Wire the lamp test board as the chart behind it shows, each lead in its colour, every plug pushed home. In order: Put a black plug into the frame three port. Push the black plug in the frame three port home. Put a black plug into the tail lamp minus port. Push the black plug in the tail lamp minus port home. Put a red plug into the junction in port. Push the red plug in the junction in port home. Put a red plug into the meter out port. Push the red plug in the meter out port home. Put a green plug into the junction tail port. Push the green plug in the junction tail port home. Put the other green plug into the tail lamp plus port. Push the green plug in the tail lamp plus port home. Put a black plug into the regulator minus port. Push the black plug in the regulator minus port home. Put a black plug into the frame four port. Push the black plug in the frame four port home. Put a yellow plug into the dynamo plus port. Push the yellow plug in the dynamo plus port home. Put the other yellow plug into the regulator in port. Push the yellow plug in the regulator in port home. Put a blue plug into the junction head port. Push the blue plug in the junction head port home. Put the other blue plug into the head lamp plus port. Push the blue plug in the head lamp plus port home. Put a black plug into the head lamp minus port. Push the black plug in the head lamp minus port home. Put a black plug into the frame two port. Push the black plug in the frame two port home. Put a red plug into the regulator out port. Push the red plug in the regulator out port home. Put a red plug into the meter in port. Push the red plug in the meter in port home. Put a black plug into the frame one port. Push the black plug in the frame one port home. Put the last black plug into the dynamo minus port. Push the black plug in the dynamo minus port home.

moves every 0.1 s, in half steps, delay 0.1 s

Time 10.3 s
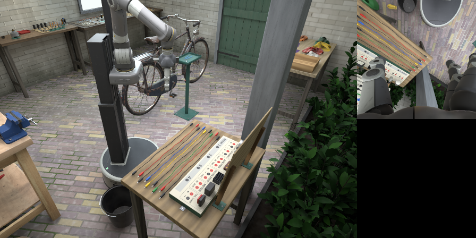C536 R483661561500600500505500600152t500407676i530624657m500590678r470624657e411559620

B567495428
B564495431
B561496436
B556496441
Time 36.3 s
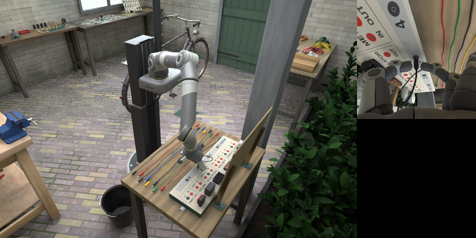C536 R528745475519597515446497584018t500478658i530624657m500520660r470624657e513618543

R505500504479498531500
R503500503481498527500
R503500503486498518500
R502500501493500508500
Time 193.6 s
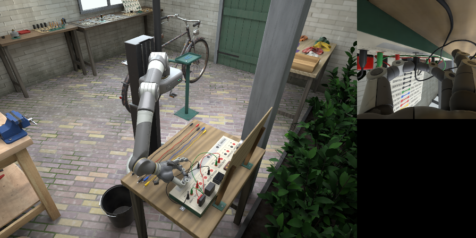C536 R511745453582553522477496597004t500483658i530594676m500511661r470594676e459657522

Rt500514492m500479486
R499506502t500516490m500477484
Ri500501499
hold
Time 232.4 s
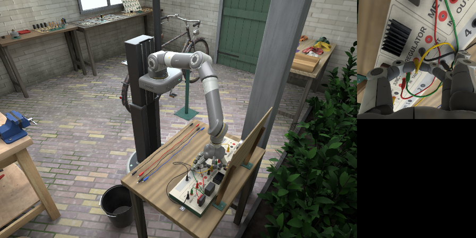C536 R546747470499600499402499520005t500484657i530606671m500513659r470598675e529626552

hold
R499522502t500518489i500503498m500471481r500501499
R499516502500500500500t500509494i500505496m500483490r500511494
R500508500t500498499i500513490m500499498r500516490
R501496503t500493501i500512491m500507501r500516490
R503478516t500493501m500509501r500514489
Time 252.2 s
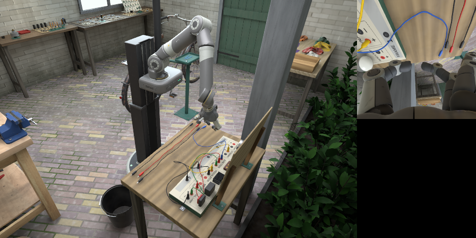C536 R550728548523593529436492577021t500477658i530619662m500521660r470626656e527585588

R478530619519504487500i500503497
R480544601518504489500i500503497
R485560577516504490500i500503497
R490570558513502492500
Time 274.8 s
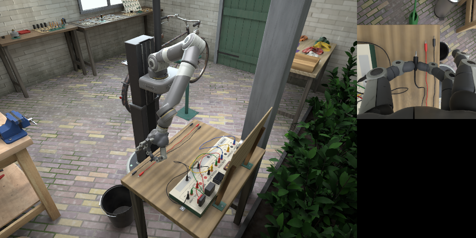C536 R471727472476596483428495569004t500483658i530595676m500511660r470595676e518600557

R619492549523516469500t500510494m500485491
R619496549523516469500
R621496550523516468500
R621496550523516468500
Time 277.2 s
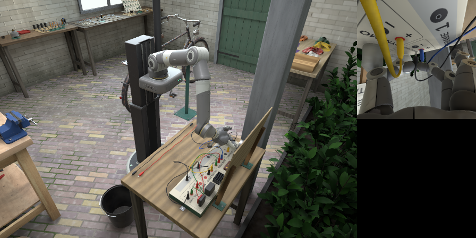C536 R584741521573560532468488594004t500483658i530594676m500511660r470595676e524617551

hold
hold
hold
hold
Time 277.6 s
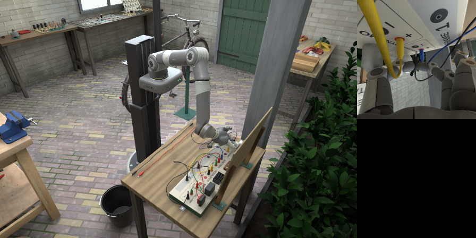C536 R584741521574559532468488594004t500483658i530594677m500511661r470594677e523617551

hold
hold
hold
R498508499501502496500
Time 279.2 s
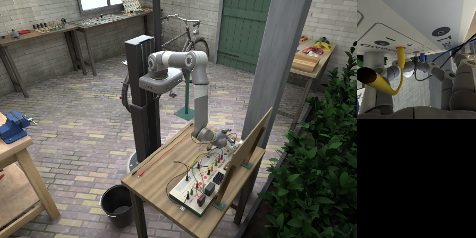C536 R584745520577555532469488594004t500483658i530594676m500511661r470594676e522621547

R497502501502500501500t500514492i500501500m500479487r500501500
R493500502505500497500t500515491m500477485
R492502504506500496500
R492502506505500497500t500516490i500499500m500476484r500499500
R496502507504500499500
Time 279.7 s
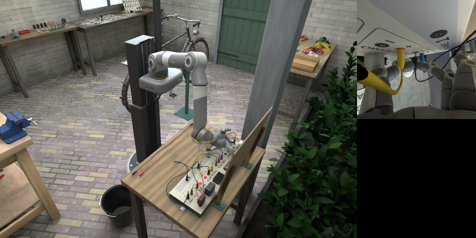C536 R583745520578553533469486594004t500483659i530596676m500511661r470596676e520623546

R498504506
R499506504
R499508502
R499508502
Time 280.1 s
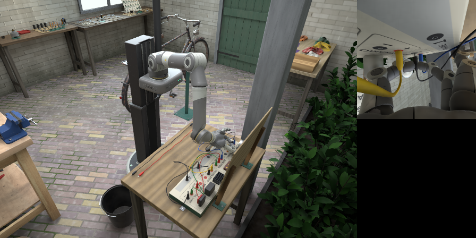C536 R583745521578553534469485594004t500484658i530594676m500511663r470594676e520623546

R499506502
R499506502
hold
R499506502
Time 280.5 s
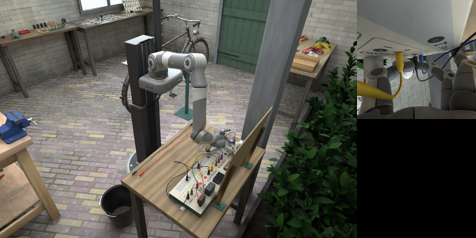C536 R583746521578552534469485594004t500484658i530594676m500511663r470594676e520624545

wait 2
R499504502t500516491m500475482
Rt500511494i500505498m500482487r500508497
R500502500t500501498i500517491m500496494r500517491
R500500500499500502500t500495500i500521488m500507497r500522487
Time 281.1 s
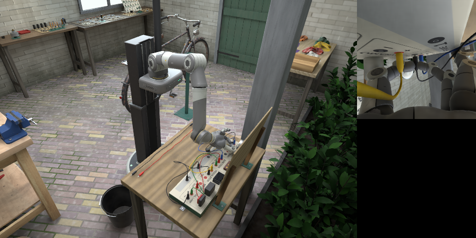C536 R583746520578553534469485594004t500484658i530600674m500512662r470602673e520624545

R502498501496504513500t500493500m500509498r500520486
R501496503493506527500t500493500i500515489m500510499r500515489
R505494504491508533500t500497500i500511491m500505501r500509492
R504496501491508533500m500501500r500505496
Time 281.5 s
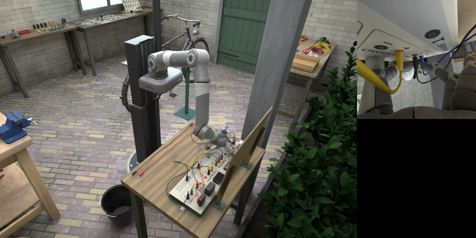C536 R583746521570566529476484596019t500478658i530621660m500520659r470623659e526617553

R504496499491508533500
R504496501491508533500m500499500
R506496502490508532500
R504496501490506532500
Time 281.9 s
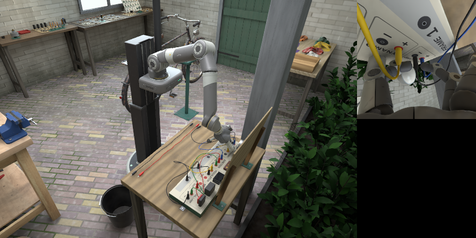C536 R583746520553582520485486598019t500478658i530624657m500520660r470625657e535611567

R504498501491506533500
R506498502491508533500
R506500502491508535500
R506500502491508535500
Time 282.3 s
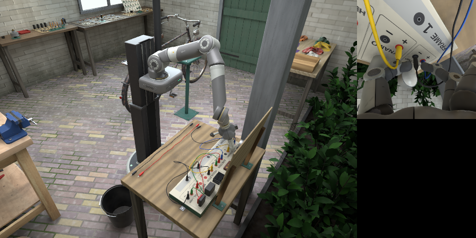C536 R583745521532594512494489599019t500478658i530624657m500520660r470625657e544612581

R506500502490508532500
R506500500490506532500e542542566
R504502501492506531500m500499501e545562567
R502502501493506527500e551590577
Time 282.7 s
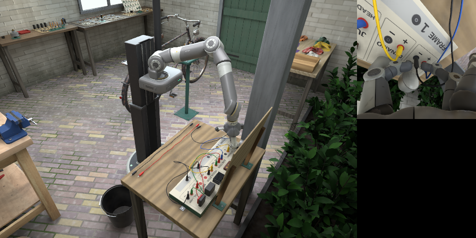C536 R584745520512599505500495600019t500478658i530624657m500520660r470625657e550617591

R504500501494504519500e540584565
R505500504497502510500m500499500e520550536
hold
hold
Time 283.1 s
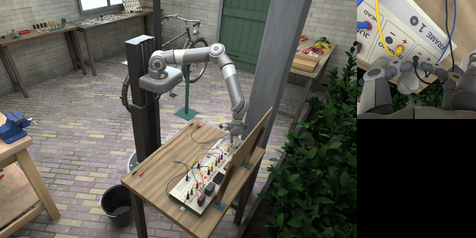C536 R584745521500600502503498600018t500478658i530624657m500519661r470625657e558632604

Rm500500499
hold
Rt500502500m500497499
Rt500505500m500495500e503510505
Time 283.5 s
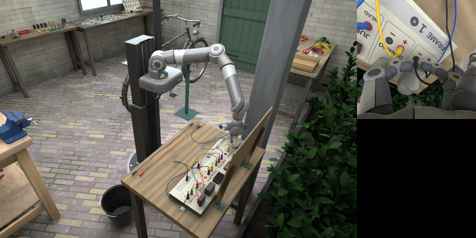C536 R584745521500600502503498600017t500478658i530624657m500519660r470625657e558632604

R500502500
R500502500t500504500m500495500
Rt500501500m500495500
Rt500500499m500497498
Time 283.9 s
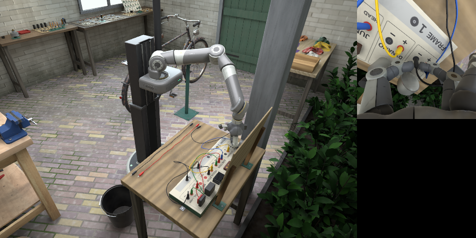C536 R584746521500600502503498600009t500482658i530624657m500515661r470625657e558634605

Rt500509495i500496504m500485491r500497503
Rt500517490i500494505m500474482r500493506
Rt500520487i500493506m500470478r500491507
Ri500492506r500492506e503510505
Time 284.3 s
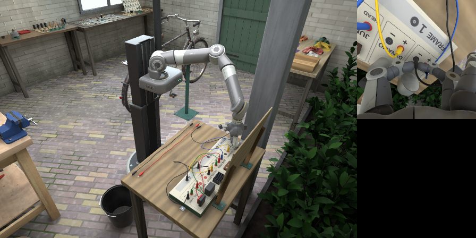C536 R584746521500600502503498600005t500484657i530619661m500512659r470619662e558634605

Rt500519487i500492506m500469478r500492506
Rt500520487i500492506r500492505e504514508
Ri500492505r500492505
Ri500492505r500492505
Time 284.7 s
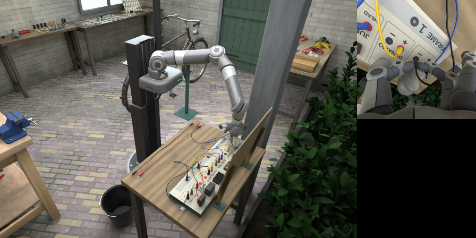C536 R584746521500600502503498600005t500484658i530610668m500512660r470609669e559636606

Ri500492505m500468477r500492505
R500502500t500520487i500492505r500492505
R500504500i500492504r500492504
R500508500
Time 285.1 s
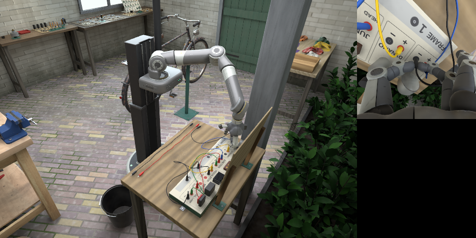C536 R584746521500600502503498600005t500484658i530601674m500513660r470600674e559636606

R500512500i500496502
R500514500i500496502r500497501
R498518499
R498518499
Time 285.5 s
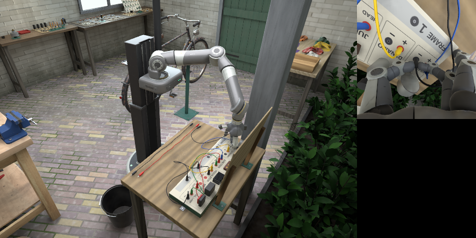C536 R584747521500600502503498600005t500484657i530596676m500513660r470595676e559637606

R497518501
R497522501
R497526501
R497528501
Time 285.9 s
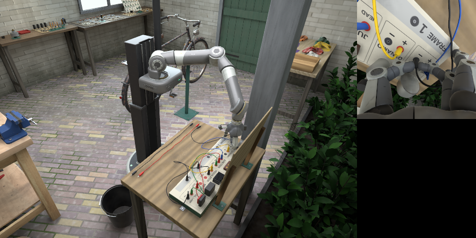C536 R584747521501600501503499600005t500484657i530595676m500513660r470595676e559637606

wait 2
R497522501t500519488i500501499m500469478r500501500
R499516502500500500500t500512493i500510495m500479487r500510495
R500508500t500500499i500517491m500496497r500520489
R498498499t500494501i500522487m500506501r500522486
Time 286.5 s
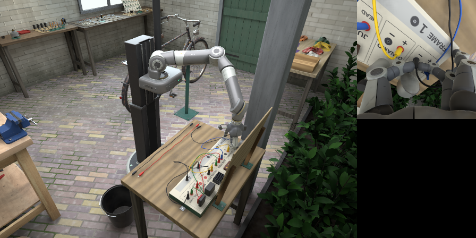C536 R584747521501600501503499600005t500484657i530597675m500513659r470597675e559637606

R484480499t500493501i500518488m500508501r500519487
R468456500t500493501i500513490m500509501r500513490
R472432501503496499500t500497500i500508493m500505500
R482422505505490497500t500499500m500501500
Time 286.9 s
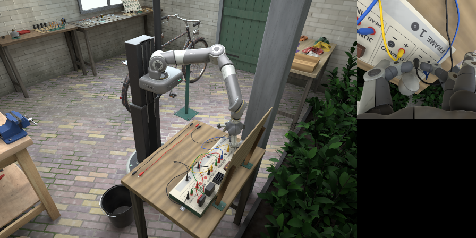C536 R580741521501600501503499600020t500478658i530621660m500521660r470623659e558629607

R479422519510480495500m500499500
R469430538513470492500t500497500i500503497m500501500
R454458559516462488500m500502500
R442490574521458488500
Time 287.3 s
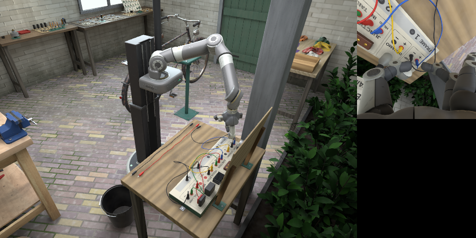C536 R574725526506599509484492598022t500476657i530622659m500521660r470624657e551611608

R436510582523456488500i500504496
R434514586523454488500
R434514588521452486500
R434516588521454486500
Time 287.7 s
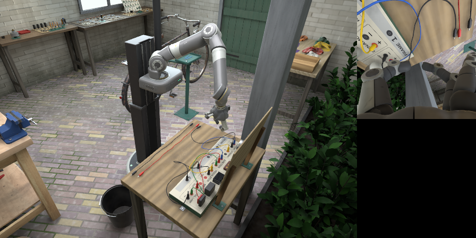C536 R560726545510596527451481585025t500475657i530622659m500523660r470624657e544599604

R434518588523454487500
R435520584523454488500
R444530574520458490500
R452544562518462489500
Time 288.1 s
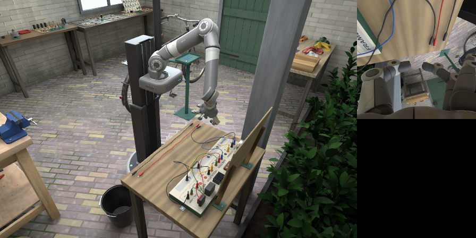C536 R546730564507589544423477559025t500475657i530622659m500523660r470624657e539594598

R462558551518466491500
R468566540515472492500
R475566532513476494500
R482560524508480494500
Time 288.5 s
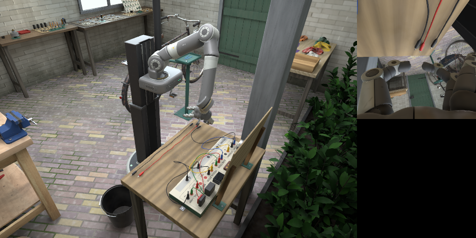C536 R537743575501583556410477536025t500475657i530622659m500523660r470624657e543604589

R489538513505488497500
R496516507503496499500
hold
hold
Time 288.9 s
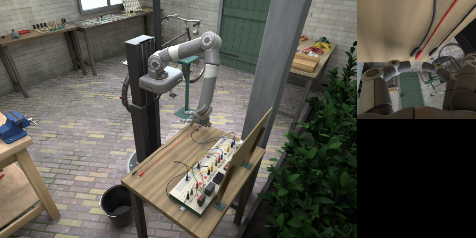C536 R536750578498581559406478528025t500475657i530622659m500523660r470624657e544608586

hold
R498520499
R497538501
R497542501
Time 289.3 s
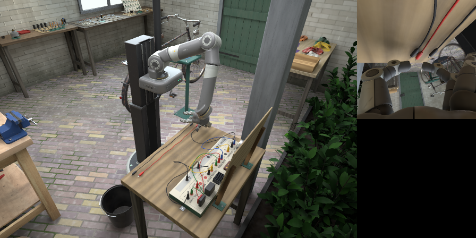C536 R535753578498581559407478528025t500475657i530622659m500523660r470624657e545612585

R498534499
R498518499
R500506500498500499500t500500501
Rt500505501i500503497m500495500
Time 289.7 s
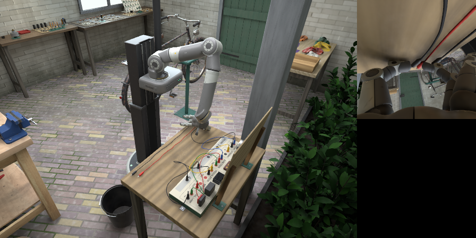C536 R535758578499581559406479528024t500475657i530622659m500523660r470624657e546615583

hold
Rm500495500
Rt500503501i500503497m500495500
Rt500503501m500495500
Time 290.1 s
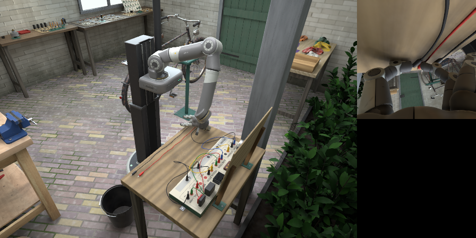C536 R536758578500582558406480528016t500479657i530621660m500518660r470624657e546615583

Rt500503501m500495500
Rt500504500m500495500
Rt500504500m500498500
Rt500500499m500497498
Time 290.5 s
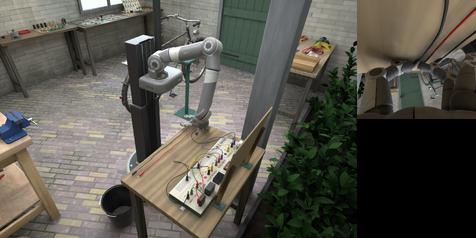C536 R535758578499581558406479528009t500482658i530621661m500514660r470624657e546615583

Rt500503498i500501499m500492495r500497503
Rt500506496i500497503m500487492r500493506
Ri500493505m500487492r500491508
R498496499t500509496i500492506m500486492r500492506
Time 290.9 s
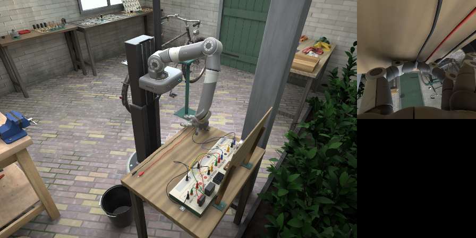C536 R535759578499581558406479528005t500483657i530618663m500512659r470620661e546615583

R498486499i500492506r500492506
R493474496t500508496i500492505m500488494r500493505
R485466487t500505497i500493504m500493497r500497502
R479462481i500496502m500494498
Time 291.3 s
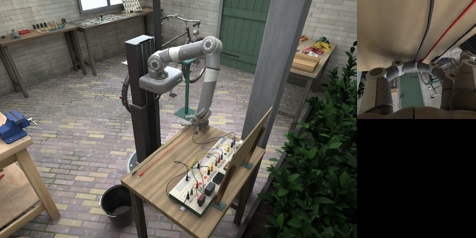C536 R534756578499581558406478528005t500483658i530610669m500511659r470609670e546613584

R478464478t500504497i500494503
R483472482i500493504
R490484491t500505498m500493497
R497494497i500495502
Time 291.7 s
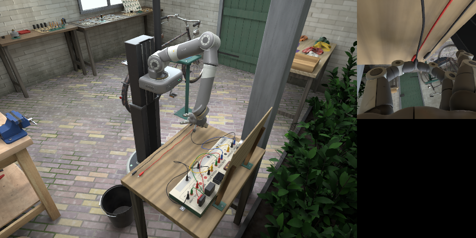C536 R530748573499581558406479528005t500483657i530602673m500511660r470605672e542607583

hold
hold
R501470490486498504500i500497501m500492496
R505438478472498508500
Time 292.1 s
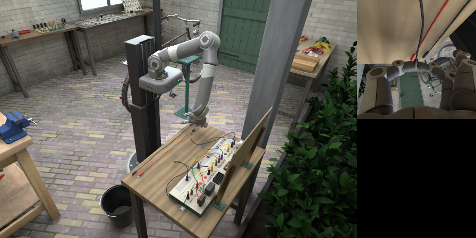C536 R530747573498582557407478528005t500483658i530597675m500511661r470605672e541604586

R508422469461498510500t500505497i500498501m500491495
R510422455455498515500t500507496m500489493
R516438438453498516500m500487492e486454607
R518458424451498516500t500509495m500486491
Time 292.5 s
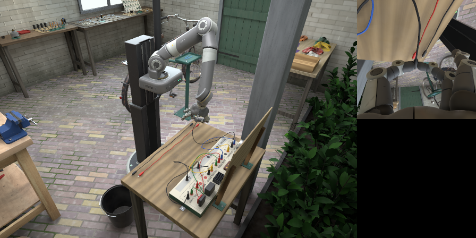C536 R531731563490595530408480533004t500483658i530595676m500511661r470605672e537589608

R521476410448498517500m500484490
R521488402446496516500t500510494
R523494398446496516500
R523494398448498517500
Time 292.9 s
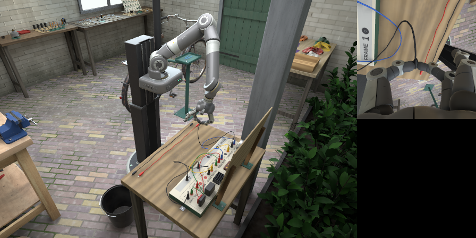C536 R535726543479597493409483539004t500483658i530594676m500511661r470605672e544597625

R523494396447498514500
R523496398447496514500
R521496404449496515500
R519498407451498514500
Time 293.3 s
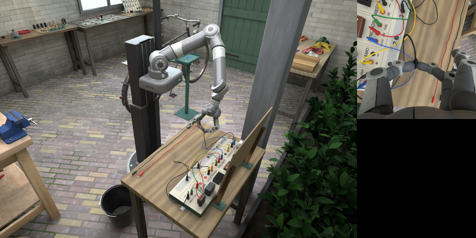C536 R540725520468585458411488543004t500483658i530594676m500511661r470605672e555621636

R518504420454498512500
R515514433458496512500
R512524445463496511500
R507546458472498508500
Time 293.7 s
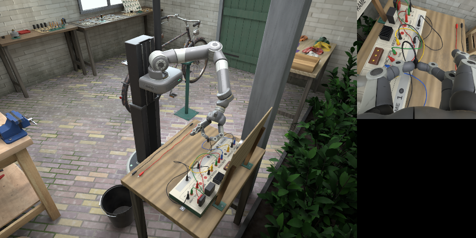C536 R543726503462565434411493545004t500483658i530594676m500511661r470605672e559650641

R504564470482498505500
R501570484489498503500
R499562496491498501500
R500538500t500508495m500487492
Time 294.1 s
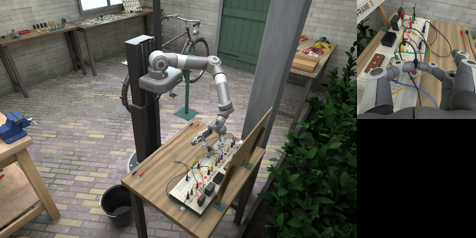C536 R544737497460555427411496545004t500483658i530594676m500511661r470605672e558667641

R500516500t500508496m500487493
Rt500509495m500486492
R498502499t500506497i500499500m500490495r500502498
Rt500505497m500492495
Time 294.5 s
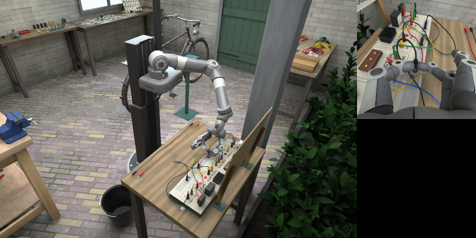C536 R544742497461553425410497544004t500483658i530594676m500511661r470605672e556673641

hold
Ri500501500r500505497
R500504500499502502500
R501512503
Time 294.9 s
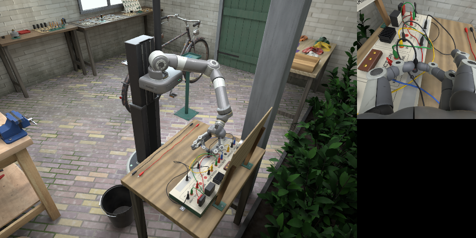C536 R544742497461553425411497545004t500483658i530594676m500511661r470603673e556674641

R501512498499502502500t500506497m500491495
R499506491t500507496m500489494
R496502486t500508495m500488493
R497500484t500509495m500486492
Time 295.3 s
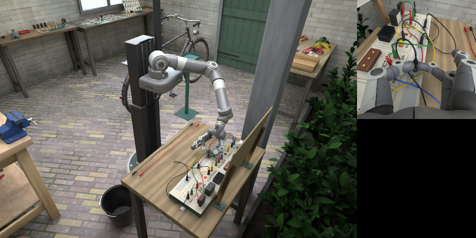C536 R544744497460553425411496545004t500483658i530595676m500511661r470607671e556675641

R499502483t500510494m500485491
R499502483t500511494m500483490
R497500484
R497500484
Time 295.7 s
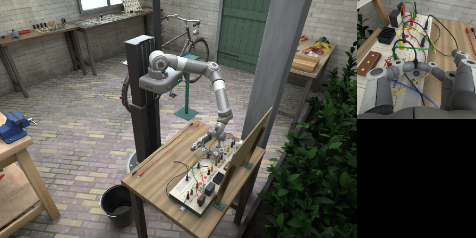C536 R544744493460553425411496545004t500483659i530595676m500511661r470608671e557675637

R500500487
hold
R503498505
R503496516
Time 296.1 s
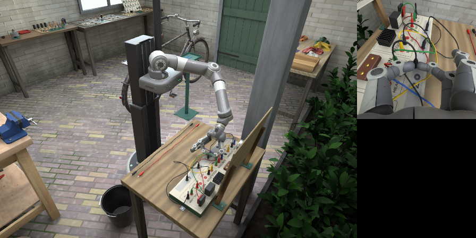C536 R543744492460553425411496545004t500484659i530595676m500511661r470608671e557675636

R505494523
R505494525
R502494520
R503496511
